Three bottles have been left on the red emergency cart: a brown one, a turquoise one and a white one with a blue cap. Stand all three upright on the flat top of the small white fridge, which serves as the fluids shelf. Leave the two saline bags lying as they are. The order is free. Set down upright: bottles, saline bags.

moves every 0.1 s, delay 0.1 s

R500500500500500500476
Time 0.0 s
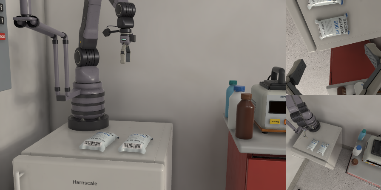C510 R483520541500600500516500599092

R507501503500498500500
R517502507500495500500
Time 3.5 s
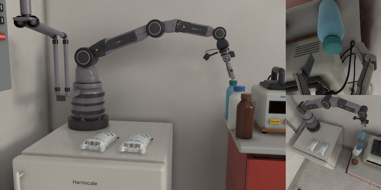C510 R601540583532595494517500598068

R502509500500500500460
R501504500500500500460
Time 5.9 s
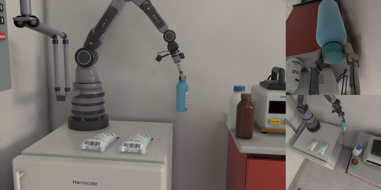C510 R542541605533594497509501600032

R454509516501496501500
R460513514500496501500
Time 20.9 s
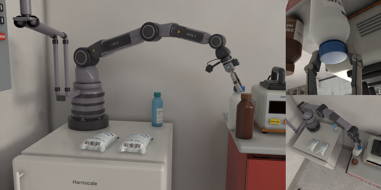C510 R594543537543588480543500591041

R497478502
R488471509
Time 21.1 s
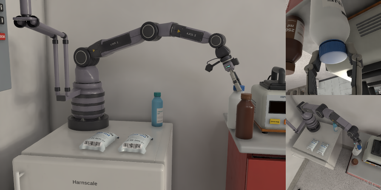C510 R593539538542588480543500591041

R474476518
R463487525500499500500
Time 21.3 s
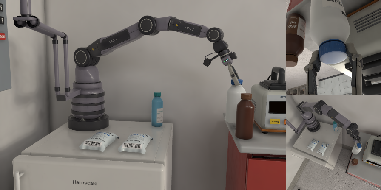C510 R588535541543588480543500590041

R458499528500498500500
R456505530500498501500
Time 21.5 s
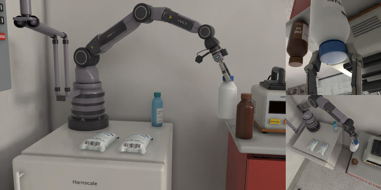C510 R580535547544588480541500591041

R456505531500498501500
R456505531501498501500
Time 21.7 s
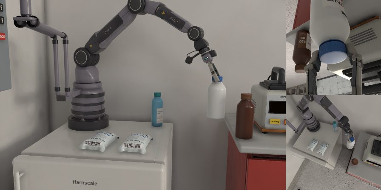C510 R571536554543588481540500592041

R455506530501498501500
R456506529500498501500
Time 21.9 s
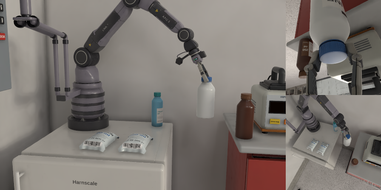C510 R561538560544588482539500592041

R456505530500497500500
R457505530500497500500
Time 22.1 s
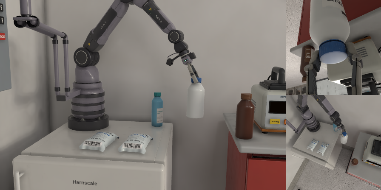C510 R552539567544588483537500593041

R456506530500497501500
R456506530500497501500
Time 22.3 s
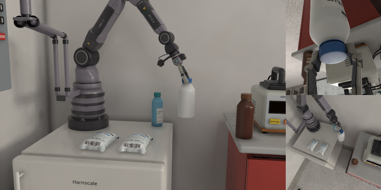C510 R543541573544588483535500594041

R457505529500496500500
R460506528500496500500
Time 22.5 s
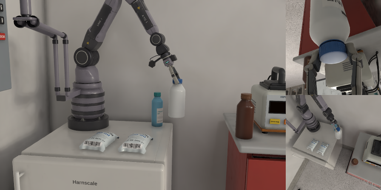C510 R534542579545588485532500595041

R463509525500496501500
R469512522500497501500
